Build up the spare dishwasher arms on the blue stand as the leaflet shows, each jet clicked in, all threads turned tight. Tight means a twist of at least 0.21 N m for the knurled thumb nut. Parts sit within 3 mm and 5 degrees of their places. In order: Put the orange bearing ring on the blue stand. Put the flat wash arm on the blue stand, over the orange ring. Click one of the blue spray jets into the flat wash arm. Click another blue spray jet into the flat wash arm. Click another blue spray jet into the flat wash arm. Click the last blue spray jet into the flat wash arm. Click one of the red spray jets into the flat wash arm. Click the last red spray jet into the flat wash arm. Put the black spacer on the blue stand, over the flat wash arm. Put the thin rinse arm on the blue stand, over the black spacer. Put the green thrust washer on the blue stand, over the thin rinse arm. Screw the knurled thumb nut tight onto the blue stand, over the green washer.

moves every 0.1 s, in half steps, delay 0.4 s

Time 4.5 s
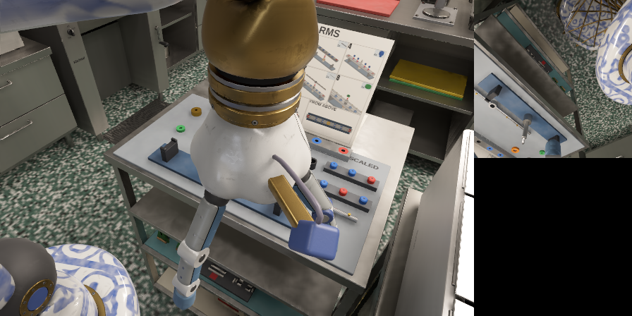C543 R507568296500600500401500514142t500418647i571541647m429541647e430521271

hold
B502499495
B506495483
B512490467
B517485452
B520482440
B522480434
B523480433
B522481436
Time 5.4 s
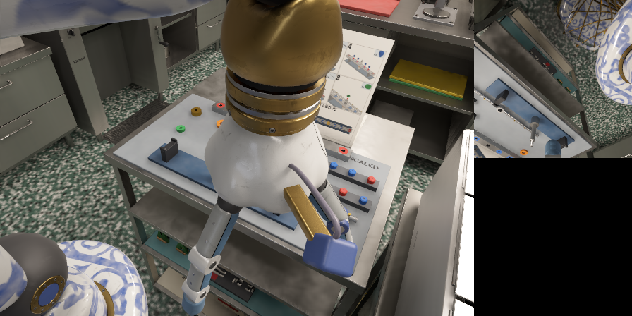C543 R511568294500600500402500520142t500418647i571541647m429541647e432521273

B519483443
B515487455
B510491470
B505496487
hold
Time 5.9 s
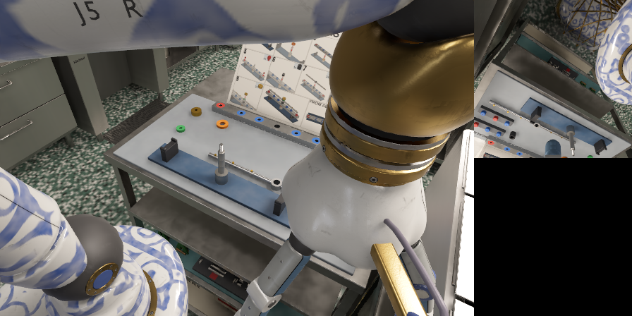C543 R524568284500600500410500543142t500418647i571541647m429541647e443521282

hold
hold
hold
hold
hold
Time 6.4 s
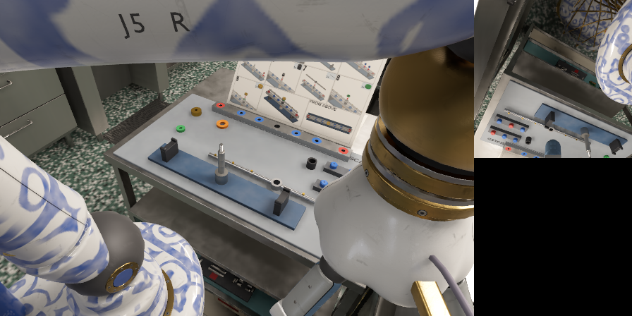C543 R528568280500600500413500550142t500418647i571541647m429541647e448521285

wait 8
R500500502t500502500i498499500m502499500
Rt500508500i493496500m507496500
Rt500512500i490494500m510494500
Rt500511500i491495500m509495500
Rt500508500i491495500m509495500
Rt500506500i491495500m509495500
Rt500505500i491495500m509495500
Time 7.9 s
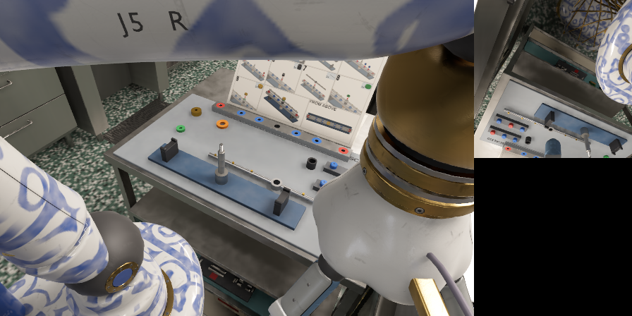C543 R528568280500600500413500550141t500421647i568539647m432539647e448521285

R500500502t500505500i491495500m509495500
R507498509498504498500t500507500i491495500m509495500
R518496523496508498500t500508500i491494500m509494500
R530492540494514497500t500508500i490494500m510494500
R539490557491520493500t500508500i490494496m510494496
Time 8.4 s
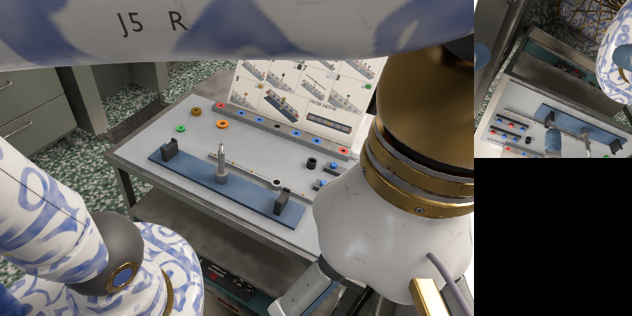C543 R528568280500600500413500550109t500436647i553531647m447531647e448521285

R547492576491524491500t500508500i490494492m510494492e533490531
R555494596491528489500t500508500i490494488m511494488e540490541
R558498615491532487500t500509497i491495489m509495489e545492552
R556506638495534484500t500511492i496498494m503498494
R552514658496536482500t500512488i498499497m502499497
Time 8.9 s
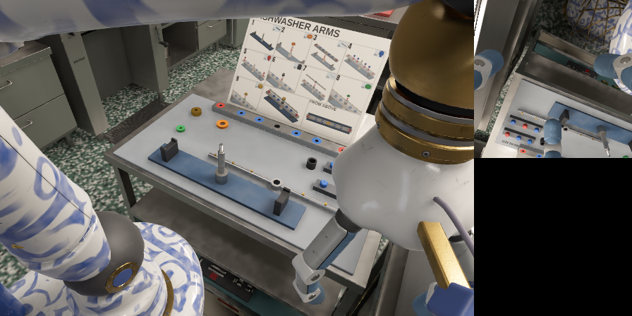C543 R534567288503600495419505558080t500447647i539522646m461522646e452519290

R543526675500538480500t500511491
R529540692504540480500t500506500i495498498m505498498
R512554702510540481500t500496504i499500500m501500500
R492568709515540485500t500499499
R468580710517542488500t500502495i501500500m499500500e532526592
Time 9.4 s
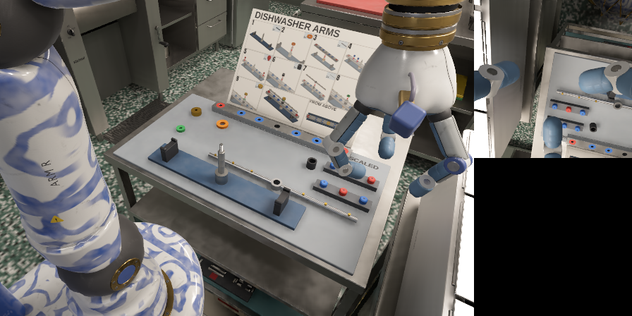C543 R549568321512598485442519579051t500463640i528516633m472516633e464517306

R448592703519542492500t500504496i497498498m503498498e528532586
R428600691522542496500t500502498i501500500m499500500e519538585
R411604678522542500500t500501498e511542583
R398604660521540506500t500500498e507542578
R390600638519538510500e502544570
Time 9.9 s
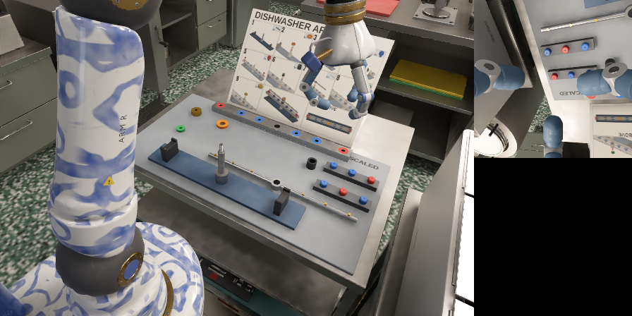C543 R550584376520597485479519596046t500467636i526515633m474515633e475522331

R388594616517538511500e497544560
R390586596513536513500e495540553
R398576577511532513500e494536545
R411564558509528513500e495530535
R425550543507524511500e496526526
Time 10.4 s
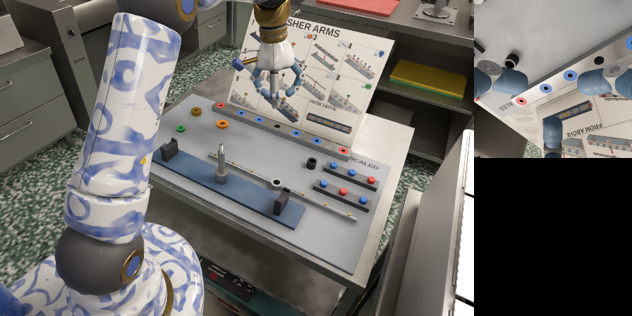C543 R525612422514599494518503598045t500469633i526515632m474515633e479534355

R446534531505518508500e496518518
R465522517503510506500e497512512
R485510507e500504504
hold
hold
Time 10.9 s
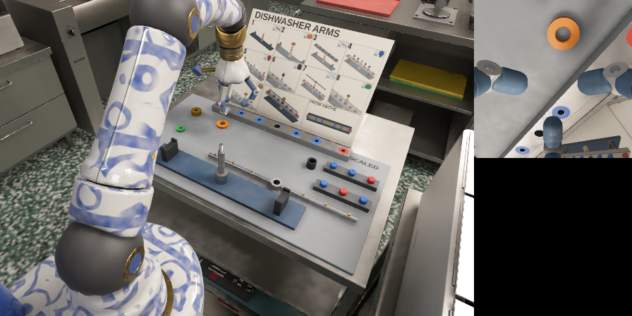C543 R499632442503600499546500589045t500469633i526515633m473515633e477545367

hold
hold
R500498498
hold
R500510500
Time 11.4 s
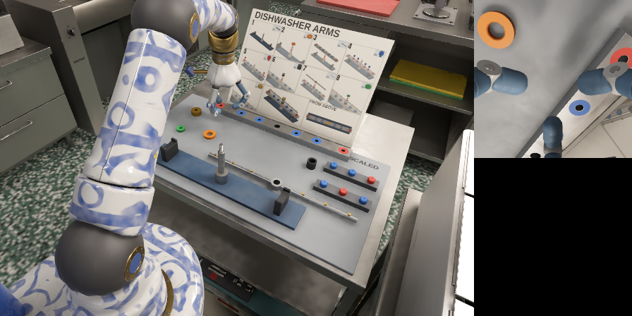C543 R494635444500600500550500587045t500469633i526515633m473515633e477546369

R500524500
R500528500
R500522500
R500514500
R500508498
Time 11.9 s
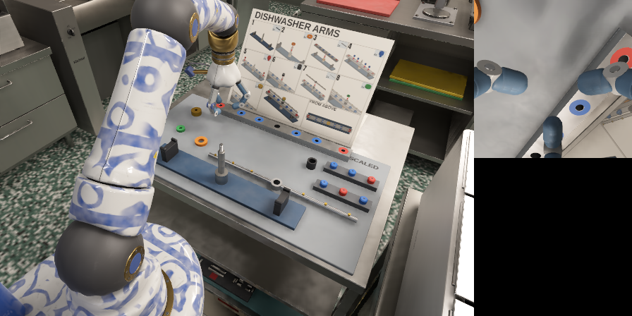C543 R494636444500600500550500587045t500469633i526515633m473515633e477546369

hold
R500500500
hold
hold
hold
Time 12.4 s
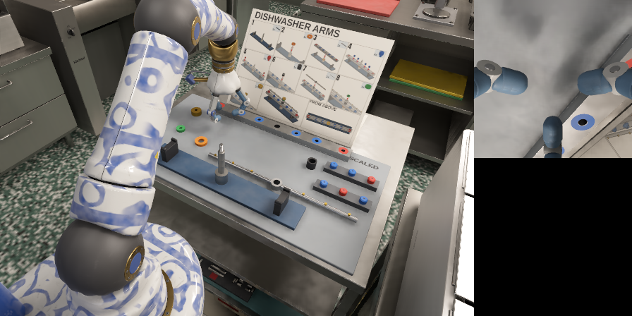C543 R494641444500600500550500587045t500469633i526515633m473515633e477548370

R488482483500488500500
R475466462500476500500
R461466441500466500500
R454480432498460500500
R452492432498458500500
R456502438498462500500
R470510458498476500500
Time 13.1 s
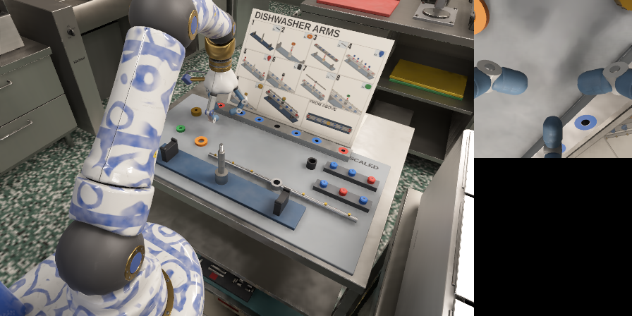C543 R491637440500600500542500591045t500469633i526515633m473515633e476543366

R484518479498490502500
R495524492
R500524498500500500500
R500516500
R500508500
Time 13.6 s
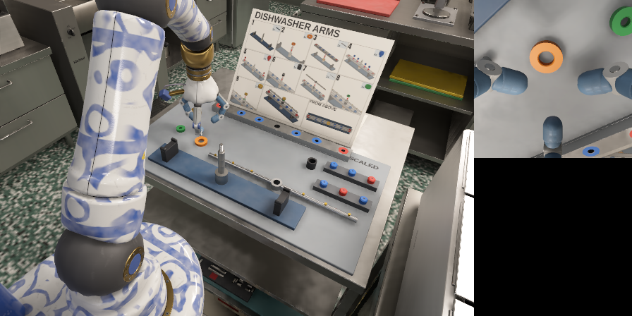C543 R480636424501600500510500600045t500469633i526515633m473515633e472532354

hold
hold
R500500500
hold
hold
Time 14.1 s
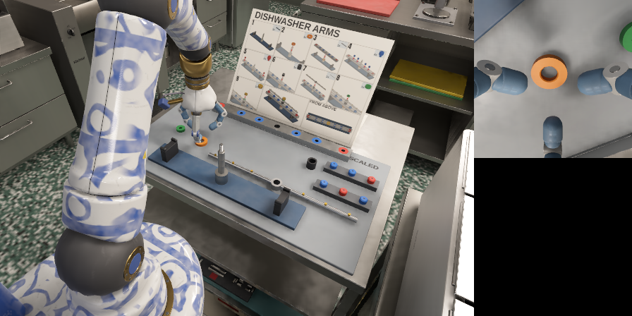C543 R479641423500600500509500600045t500469633i526515633m473515633e473533355

R502514498500492500500
R504530496500484500500
R504536496500482500500
R502532498500484500500
R500528500500486500500
R500524500500488500500
R500514498500492500500
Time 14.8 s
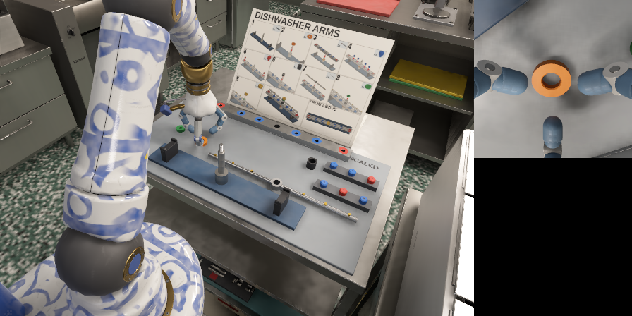C543 R480645423500600500501500600045t500469633i526515633m473515633e474534356

Rm500501501
hold
Rt500501501i498498500m504499500
Rt500503500i495496499m506498499
R502508500
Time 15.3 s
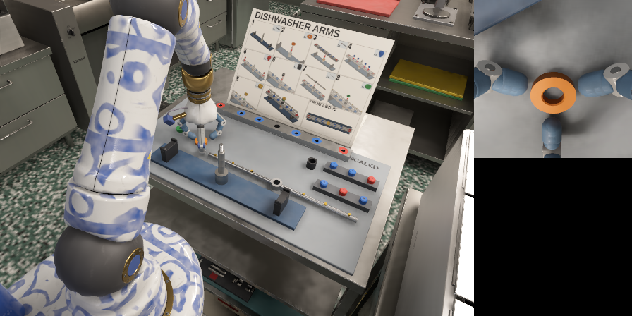C543 R480650423500600500491500600045t500469632i526516631m473515632e475536359

R502502500t500504500i495497499m505497499
Rt500504500
Rt500502500i500500501m501499500
Rt500497502i505503503m496503502
R500500502i506503503
Rt500501502i501500502m501500502
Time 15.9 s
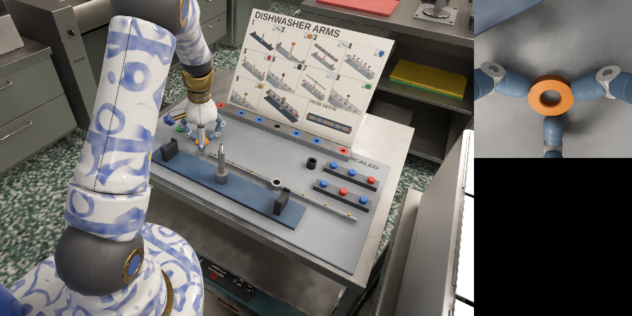C543 R480650422500600500491500600034t500473631i521512630m479512630e475536359

Rt500505501i498498501m503498501
Rt500506501i497498501
Ri496498501m504498501
R500504500t500500499i499500500m501499500
Rt500501499i496498498m504498498
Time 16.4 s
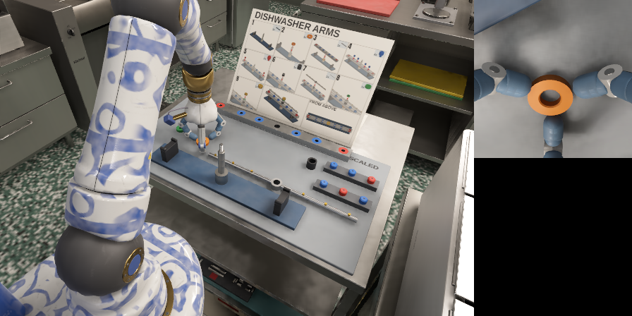C543 R480650423500600500491500600037t500473632i523513632m477513632e475536358

Rt500502498i496497497m505497497
Rt500504499i495497498
Rt500504499
hold
hold
R500500500
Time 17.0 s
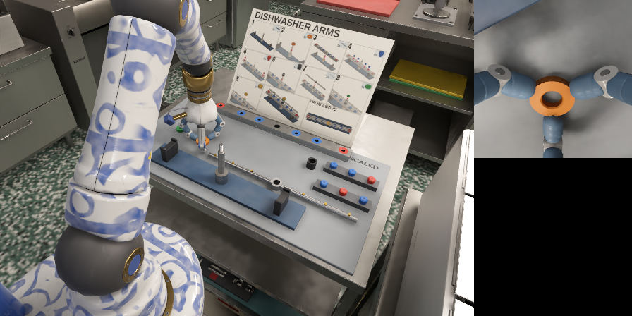C543 R480650423500600500491500600030t500476632i520512631m480511632e475536358

R500498500
R500492500
R500486500
R500478500
R504468496500502500500
R510454481500512500500
R519440462500522500500
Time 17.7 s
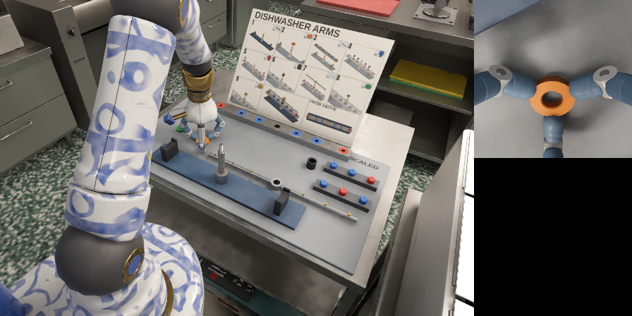C543 R480649423500600500491500600030t500477632i520512632m481511632e475536358

R528434447500528500500
R531434439500530500500
R532436435500530502500
R534436431498532502500
R538440430498532500500
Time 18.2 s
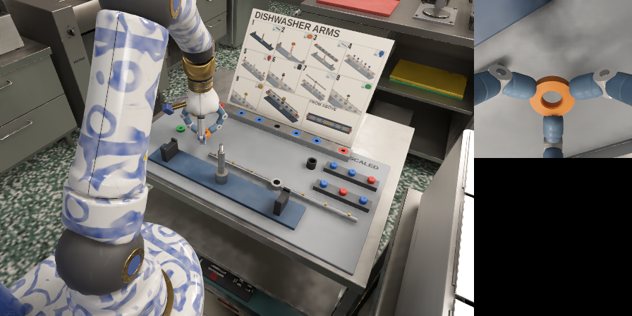C543 R482639419500600500499500600030t500477632i520512632m481511632e474530351

R536444431498532500500
R536450429498534500500
R534458433498534500500
R524480454498522500500
R514500475498510500500
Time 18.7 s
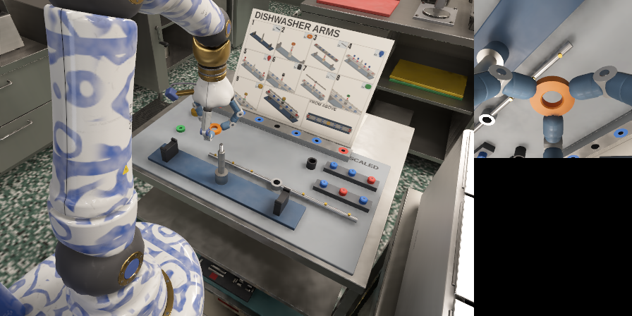C543 R491621401500600501528499596030t500477632i520512632m481511632e469521331

R507506489
R504504496
R502502498
hold
hold
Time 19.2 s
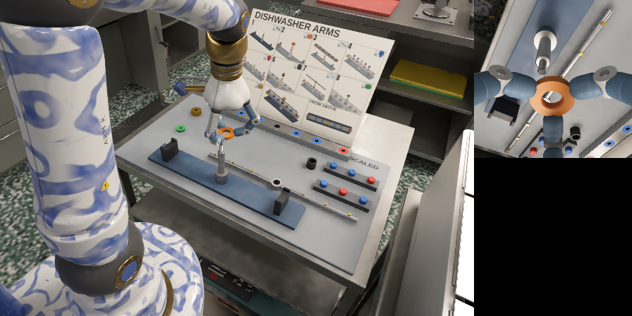C543 R499613387500600501549500587030t500477632i520512632m481511632e465518319

R487512493
R477526490
R481536492
R494540499
R500536500
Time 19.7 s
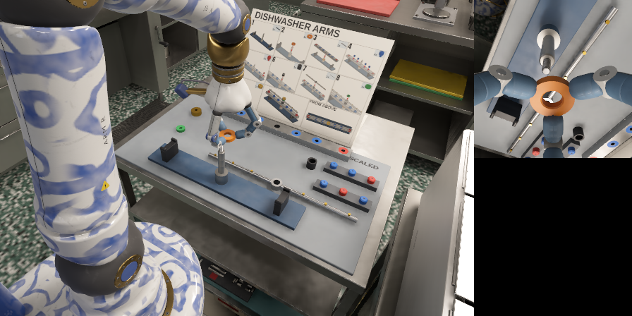C543 R499614386500600500549500587030t500477632i520512632m481511632e465518319

R500528500i496496497
R500534500
R500546500
R500554500
R500556500
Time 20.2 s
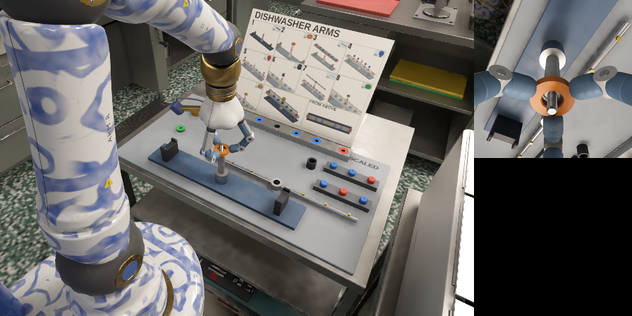C543 R496624385500600500549500587030t500477632i520512632m481511632e466518321

R500546500
R500532500
R500514500
R500504498i496497498m503497499
hold
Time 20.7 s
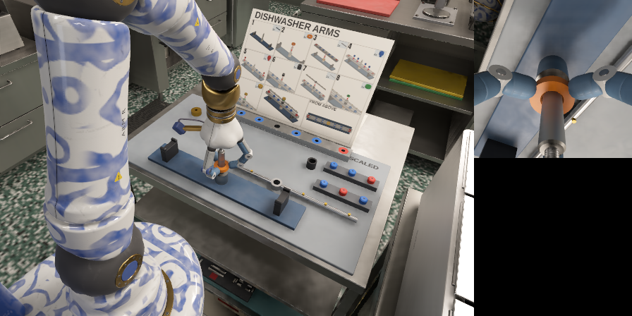C543 R496637385500600500549500587030t500477632i520511631m481511632e470520328

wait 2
Rt500497504i501500504m497500505
Rt500478514i519511515m481510515
Rt500459516i534520517m465520516
Rt500453510i543525510m458525509
Rt500464501
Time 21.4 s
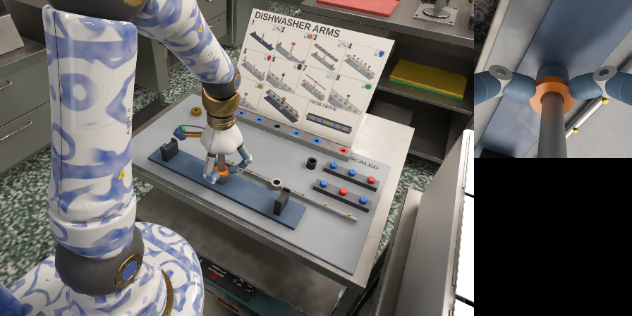C543 R496640385500600500549500587030t500477632i520511631m480511632e471521330

Rt500481498m484510498
Rt500490498i510506498m490506498
Rt500496499
hold
Rt500499500
